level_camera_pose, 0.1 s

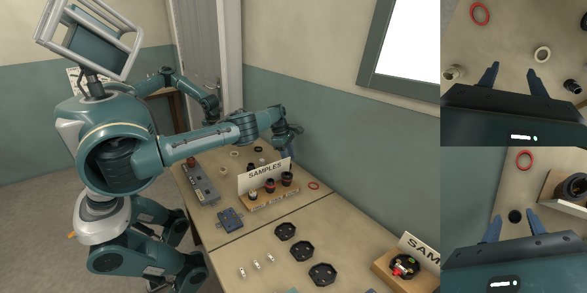R 251 535 729, 28 94 -19, -57 1 -82, 52. L -54 522 889, 6 99 8, 81 0 -58, 60. Base. Camera 598, -4 53 85, 100 8 0
R563634432528594481443501418052 L487631472506599508581500442060 B500500500

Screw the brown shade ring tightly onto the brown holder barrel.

L496632481508599512585500447060
